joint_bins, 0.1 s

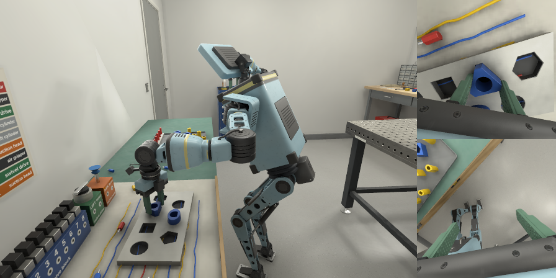R joints 160 66 -86 123 -48 114 -113, 307 -303 331, 0 0 -100, 0 -100 0, 110. L joints 124 123 -98 97 -95 88 -28, 177 708 38, 0 1 -100, -5 -100 -1, 50. Torso joints 400. Base. Camera -347 1202 528, 48 -81 -33, -87 -49 -4

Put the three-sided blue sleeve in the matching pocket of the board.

128 128 128 128 128 128 128 255 132 128 126 128 126 130 128 96 128 128 128 128
